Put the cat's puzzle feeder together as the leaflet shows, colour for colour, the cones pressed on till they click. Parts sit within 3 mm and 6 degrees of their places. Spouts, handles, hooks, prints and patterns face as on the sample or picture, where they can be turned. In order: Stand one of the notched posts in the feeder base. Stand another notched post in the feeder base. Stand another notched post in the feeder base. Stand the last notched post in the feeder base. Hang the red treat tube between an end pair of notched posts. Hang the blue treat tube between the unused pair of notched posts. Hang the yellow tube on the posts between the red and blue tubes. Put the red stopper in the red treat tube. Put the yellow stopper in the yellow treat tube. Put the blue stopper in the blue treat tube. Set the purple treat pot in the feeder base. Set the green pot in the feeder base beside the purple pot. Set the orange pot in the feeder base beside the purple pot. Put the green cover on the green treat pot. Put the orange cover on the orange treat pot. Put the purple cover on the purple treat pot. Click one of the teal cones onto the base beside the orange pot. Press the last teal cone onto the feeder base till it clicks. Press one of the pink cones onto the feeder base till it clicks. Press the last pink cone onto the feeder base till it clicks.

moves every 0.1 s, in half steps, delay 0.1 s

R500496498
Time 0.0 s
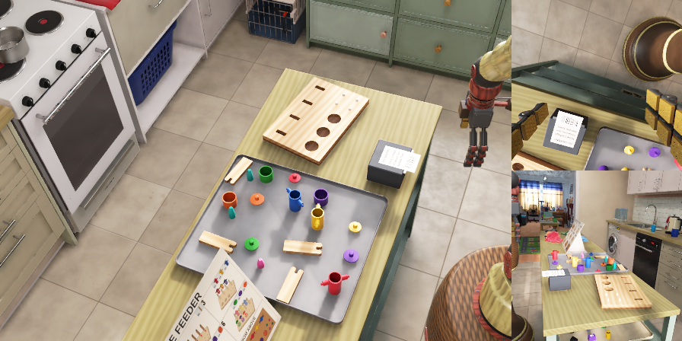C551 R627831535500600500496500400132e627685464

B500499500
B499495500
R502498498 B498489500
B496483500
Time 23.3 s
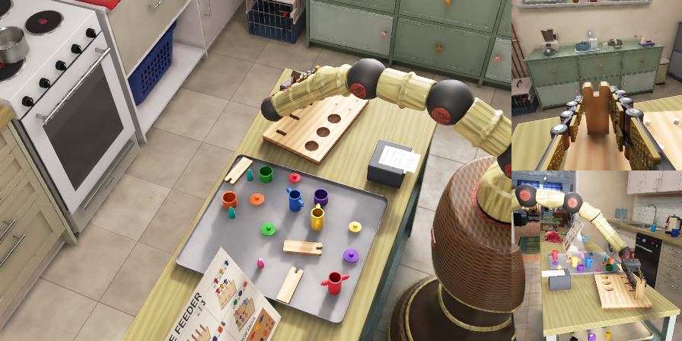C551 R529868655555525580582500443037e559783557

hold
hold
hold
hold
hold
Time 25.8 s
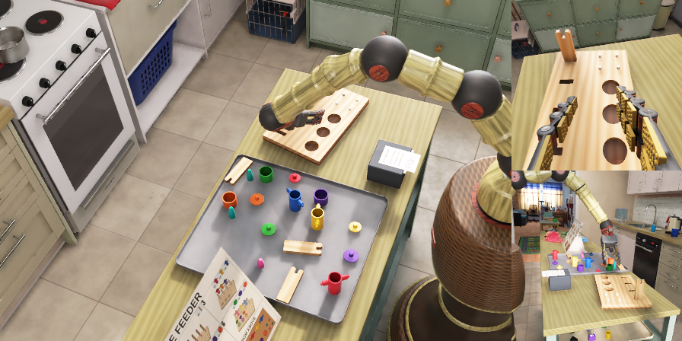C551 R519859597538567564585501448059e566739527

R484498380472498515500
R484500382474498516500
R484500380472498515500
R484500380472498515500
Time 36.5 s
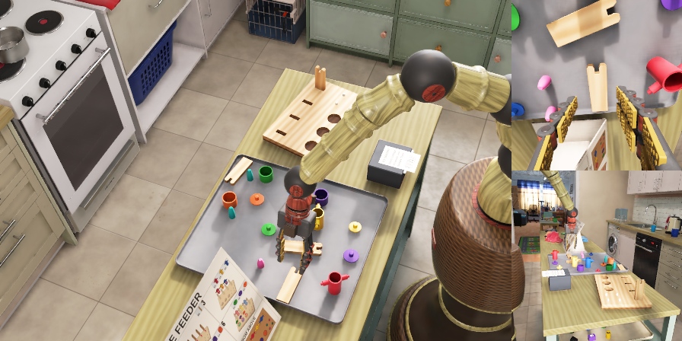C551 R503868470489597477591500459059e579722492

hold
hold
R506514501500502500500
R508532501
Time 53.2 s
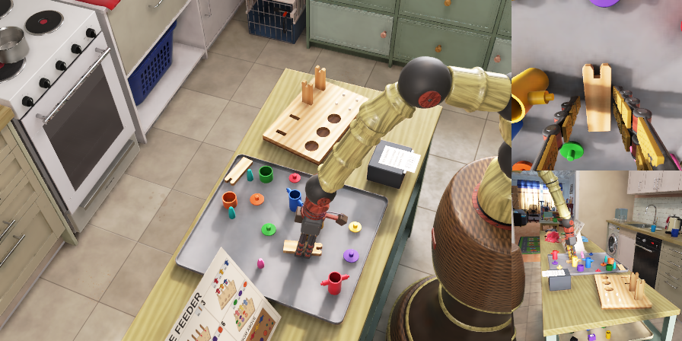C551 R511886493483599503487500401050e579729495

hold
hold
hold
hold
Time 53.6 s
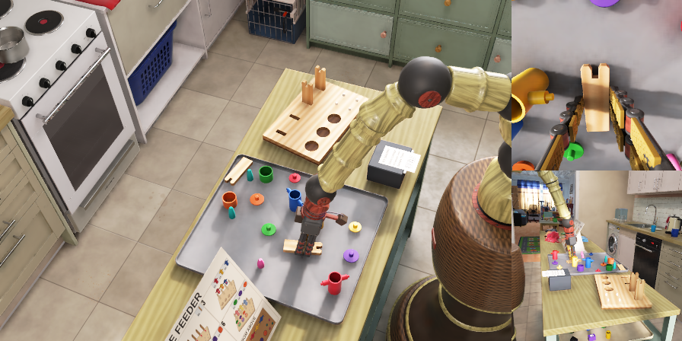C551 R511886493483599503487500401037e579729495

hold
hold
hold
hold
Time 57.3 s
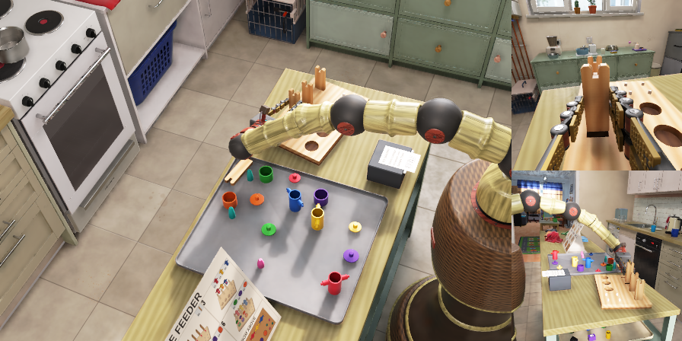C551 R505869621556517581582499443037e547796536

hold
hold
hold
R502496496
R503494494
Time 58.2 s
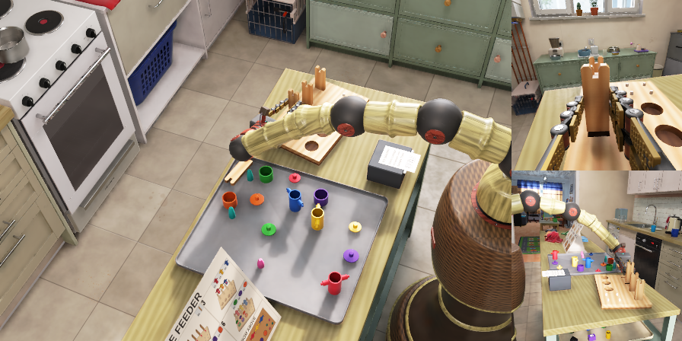C551 R504869620556517581582500443037e547796535

R502512496506500497500
R503516494
R502510496504498498500
R504508496
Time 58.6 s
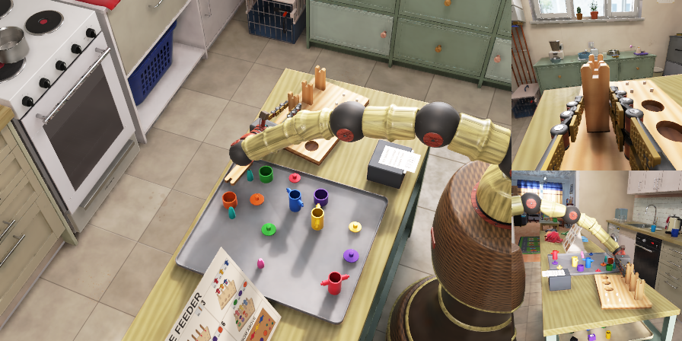C551 R504872620556514582582500443037e547801535

R506512497
R504512498
hold
hold
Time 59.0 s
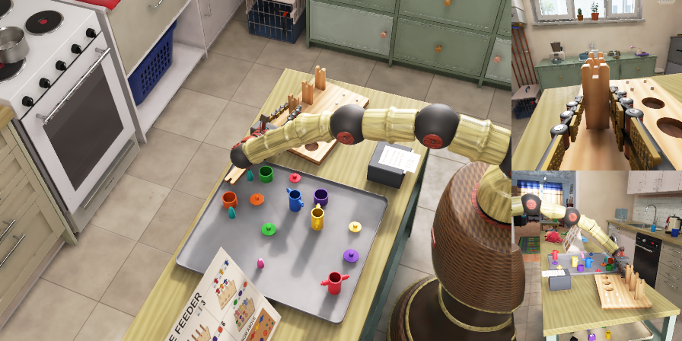C551 R504874620556513582583500444037e547803535

hold
R506508499498500502500
R506518499
R508524497496500502500
R508524497496500502500
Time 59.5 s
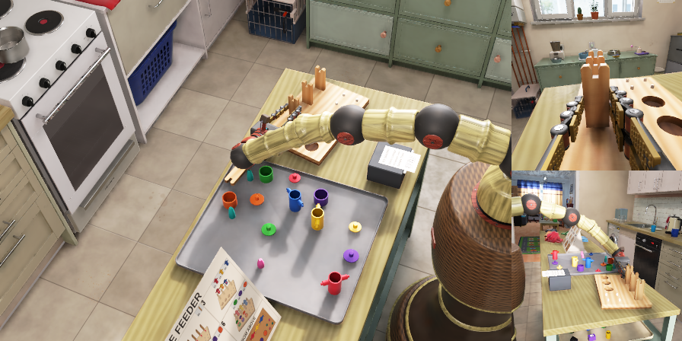C551 R504875620556514582583501443037e547805535

R508520497
hold
hold
R506510499498500502500
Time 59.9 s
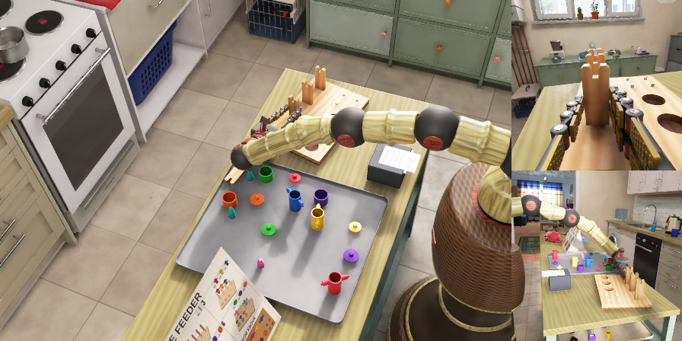C551 R504875620556513582583501444037e547806535

R502502500
R502498500498500502500
hold
R502498500500500502500
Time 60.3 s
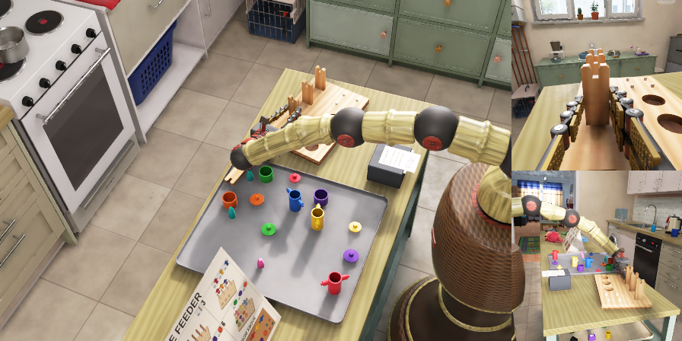C551 R504875620556513582582500443037e547805535

hold
hold
R504496498500500500500
hold
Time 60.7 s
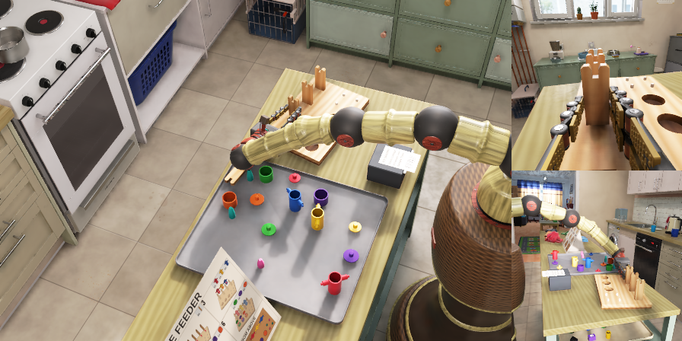C551 R504875620556513582582500443037e547805535

hold
hold
R504494496
hold
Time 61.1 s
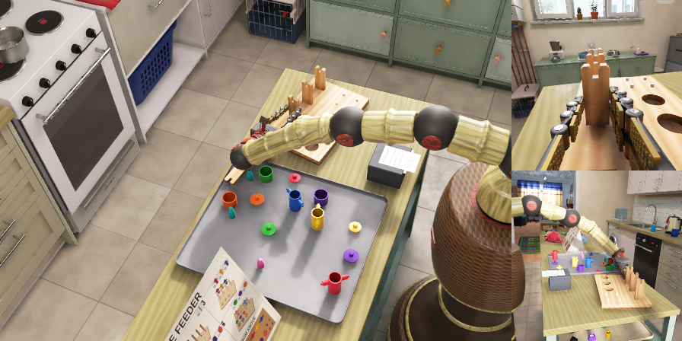C551 R504875620556513582582500443037e547805535

hold
hold
R504494498500500500524
hold
hold
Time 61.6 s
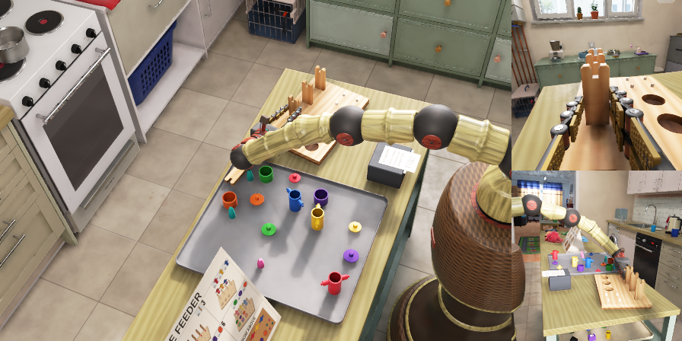C551 R504875620556514582582500443037e547804535

hold
R502496496
hold
hold
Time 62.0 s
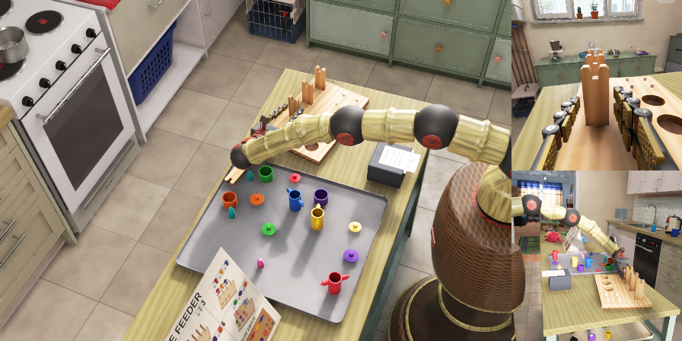C551 R504875620556514582582500443060e547804535

hold
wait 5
R499484494502500504500
R493468487501500508500
R486450478506504525500
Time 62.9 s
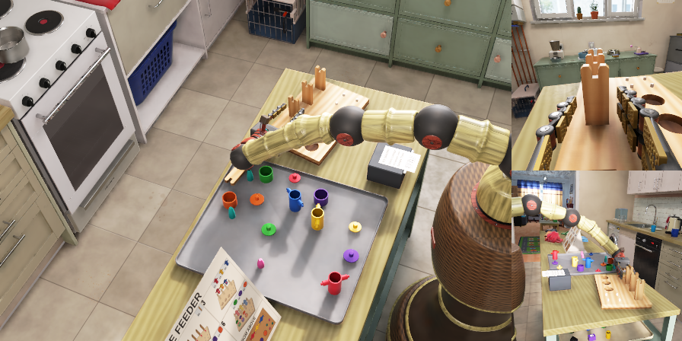C551 R504874619556514582582502443061e546802534

R483442472511510547500
R479440468513518566500
R475442465515522572500
R472446463515524572500
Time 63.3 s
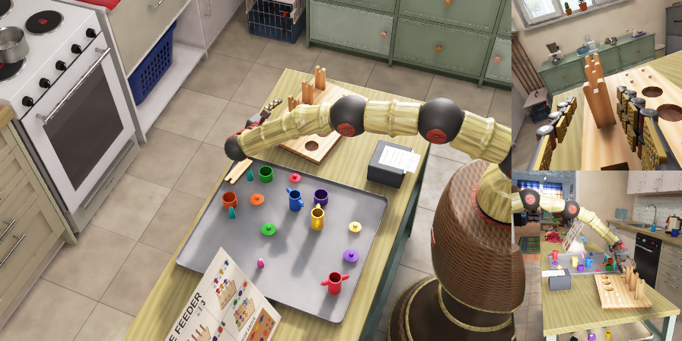C551 R500864614555528579572533438061e547786532

R468454463513526570500
R462462460513530570500
R456472455511532569500
R452484453511534567500
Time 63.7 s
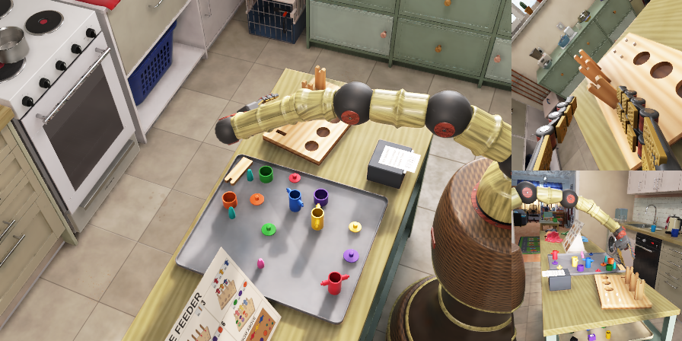C551 R493856606551547572534566433061e548776529

R450492455509536567500
R450502457508538565500
R450506457508540565500
R450510457506544563500
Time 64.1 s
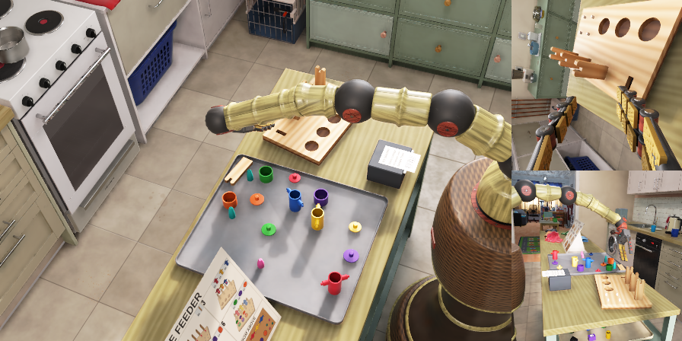C551 R482856597542565564482574436061e548773526

R450512457502548560500
R448516457500550558500
R450520457498552556500
R450520459499554554500
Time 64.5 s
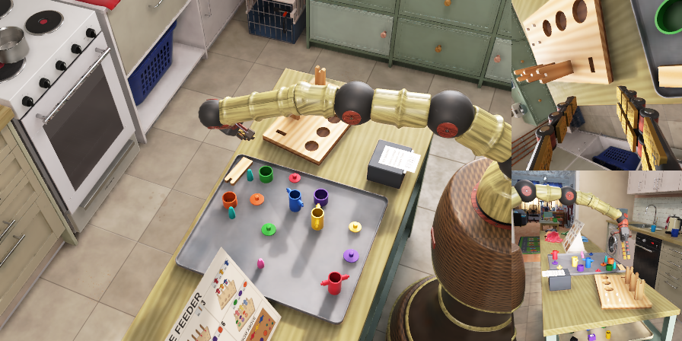C551 R471859588531579552434558452061e548775526

R450520459497556552500
R450522459493558550500
R450524459491560547500
R454528461490560543500
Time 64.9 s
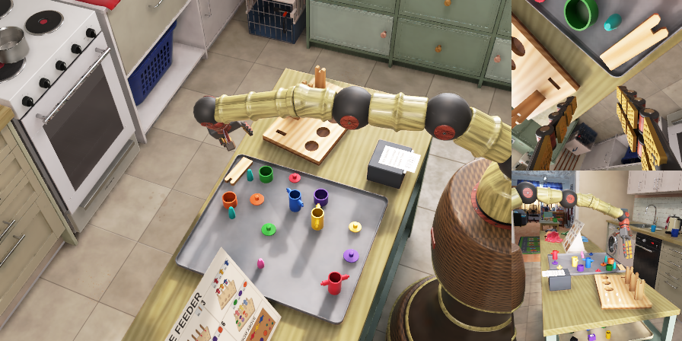C551 R460864580519590539405527484061e546780526

R457528464488558539500
R469526473489550531500
R484522482492538521500
R497516492495522514500
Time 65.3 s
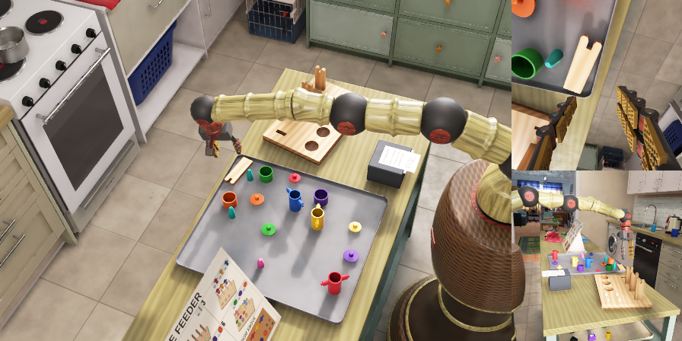C551 R451870574509596527402504521061e545786528

hold
R506496499500502502500
hold
hold
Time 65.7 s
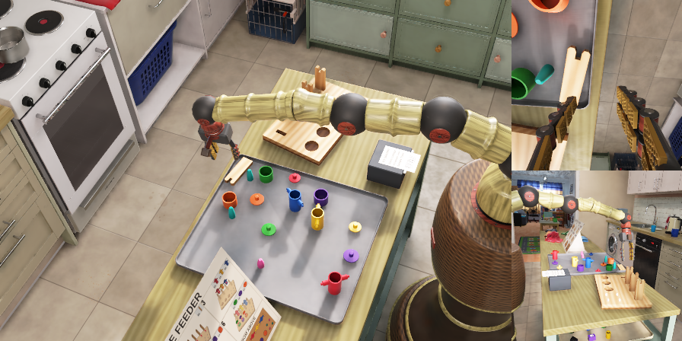C551 R450872573507597525404500527061e546786528

hold
hold
R506496497
R508496497
R508494497
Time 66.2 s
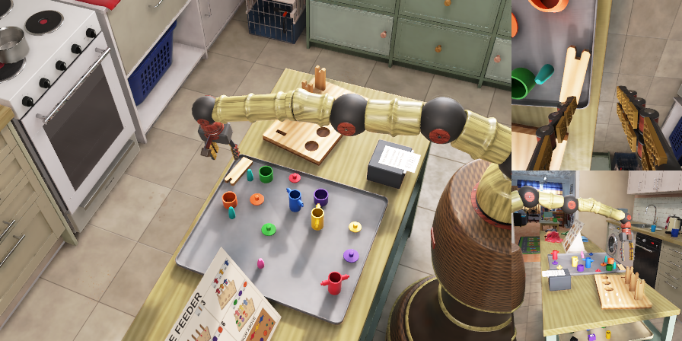C551 R450872573507597525404500527061e546786528

R508494497
hold
hold
R500510484
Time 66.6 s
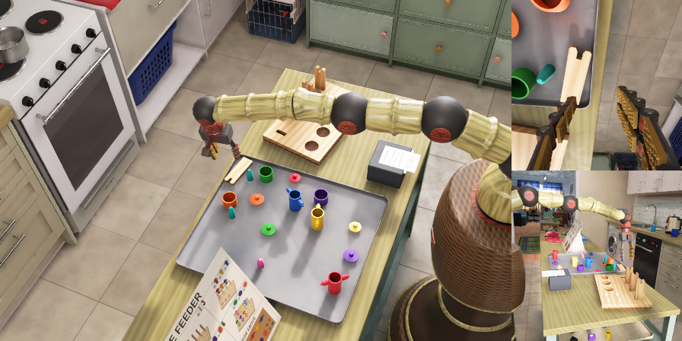C551 R451872573507597525404500527061e546785528

R493524471
R491536465
R491532469
R498528478
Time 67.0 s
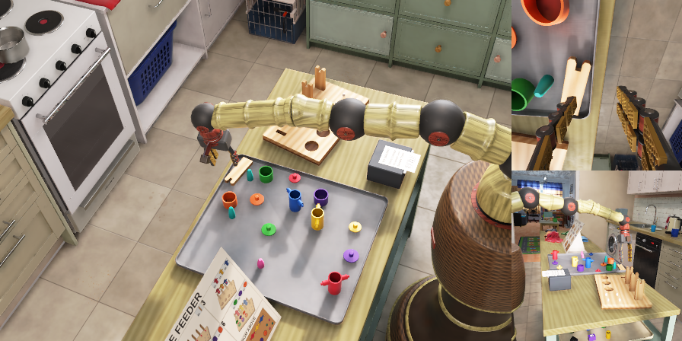C551 R449878568508597525404501527061e544791525

R503522488
R507514495
R506510497
R507506495500498502500
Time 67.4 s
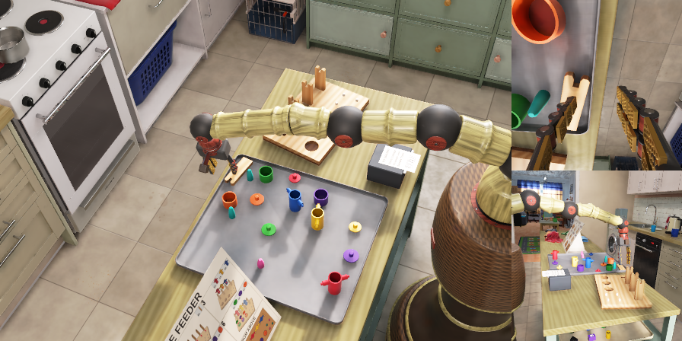C551 R448883566507597525404500527061e544794525

R509504491500494500500
R511502487500490500500
R512502483500488500500
R512502481500488500500
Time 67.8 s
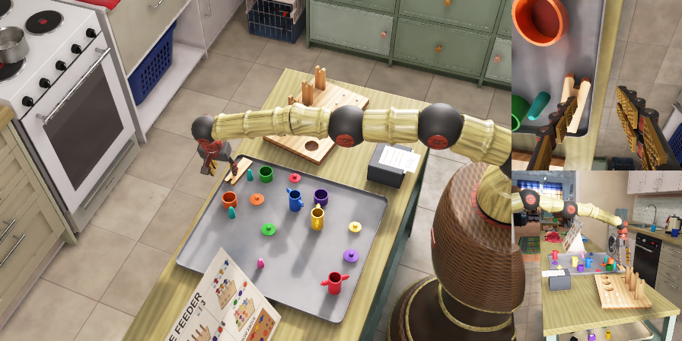C551 R449883565506597525403500523060e545790524

R512500483500488500500
R512500483500488500500
R512498485500488502500
R509482489
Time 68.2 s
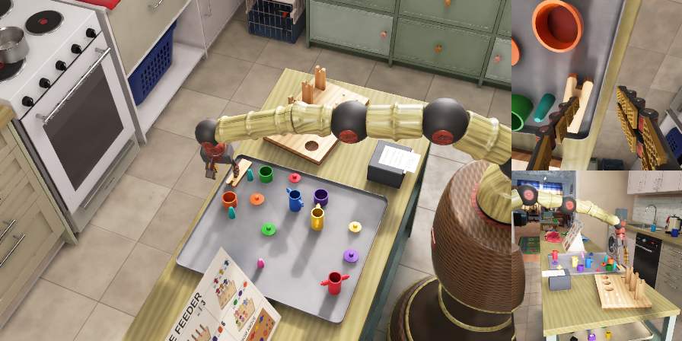C551 R450884562504597526401500514060e546785522

R507466495
R500452498
R502454498500500500500
R502470498
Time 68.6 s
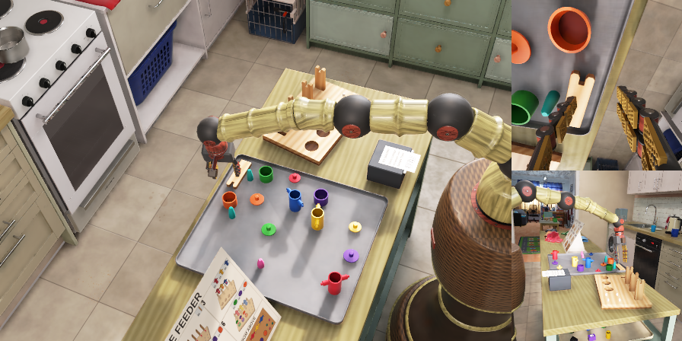C551 R450878561503597526401500512061e547779521

hold
R504498500
hold
hold
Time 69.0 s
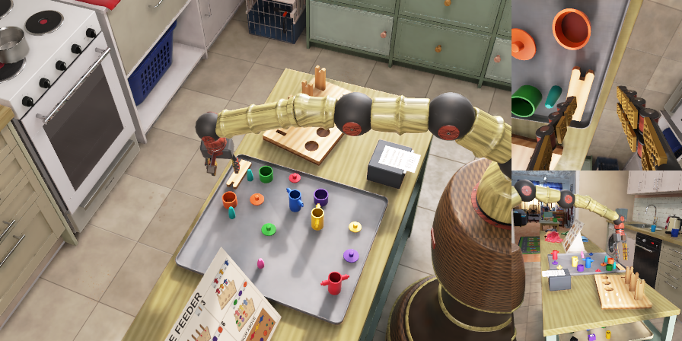C551 R450876561503597526401500512061e547779521

hold
hold
R502496498
hold
hold
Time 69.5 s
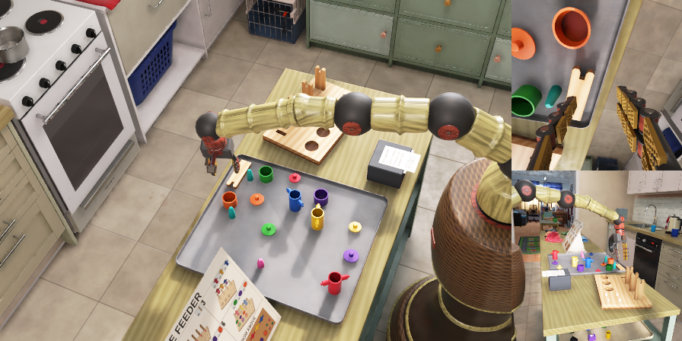C551 R450876561503597526401500512061e547779521

hold
R510496497500506500488
R517496494500514500500
R525498490500524500500
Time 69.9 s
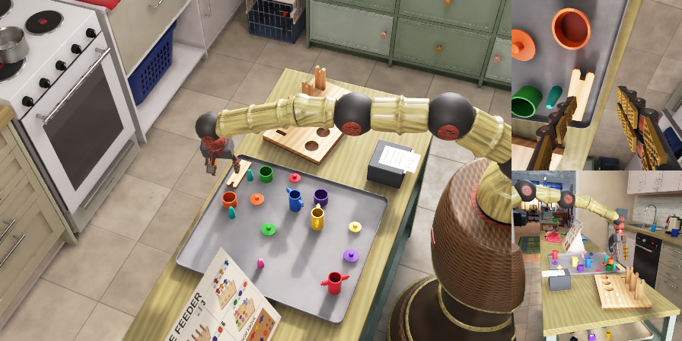C551 R451876561504597525401500516061e548778521

R529500489500530500500
R529502487500532500500
R527502489500528500500
R521510492500520500500
